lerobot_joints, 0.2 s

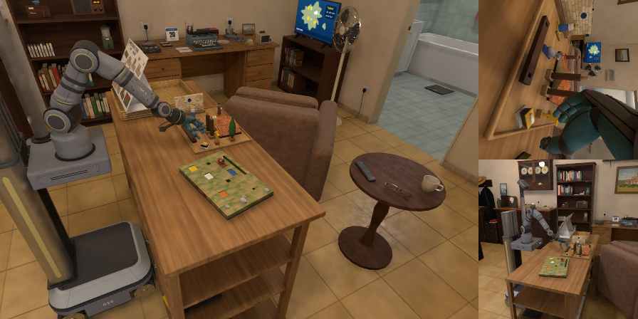R joints 27 25 14 117 -42 -17 -31, 566 -92 85, 49 -46 -74, 70 72 2, 36, tips 12 15 105, 17 63 106, 3 64 105. Torso joints 508. Base. Camera 192 -1170 752, 39 72 -58, 89 -45 4
{"j1.pos": 27.4, "j2.pos": 24.9, "j3.pos": 14.3, "j4.pos": 117.2, "j5.pos": -42.4, "j6.pos": -17.4, "j7.pos": -30.5, "grip.pos": 45, "thumb_x.pos": 12.2, "thumb_y.pos": 15.0, "thumb_z.pos": 105.0, "index_x.pos": 17.3, "index_y.pos": 63.2, "index_z.pos": 105.5, "middle_x.pos": 3.0, "middle_y.pos": 63.9, "middle_z.pos": 105.3, "t1.pos": 507.7, "forward.pos": 0.0, "left.pos": 0.0, "turn_left.pos": 0.0}

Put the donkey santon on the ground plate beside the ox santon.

{"j1.pos": 34.2, "j2.pos": 24.7, "j3.pos": 22.5, "j4.pos": 119.4, "j5.pos": -61.7, "j6.pos": -21.3, "j7.pos": -22.8, "grip.pos": 44, "thumb_x.pos": 12.3, "thumb_y.pos": 15.0, "thumb_z.pos": 105.1, "index_x.pos": 17.3, "index_y.pos": 63.3, "index_z.pos": 105.5, "middle_x.pos": 3.1, "middle_y.pos": 64.0, "middle_z.pos": 105.3, "t1.pos": 507.7, "forward.pos": 0.2, "left.pos": -0.1, "turn_left.pos": 0.0}
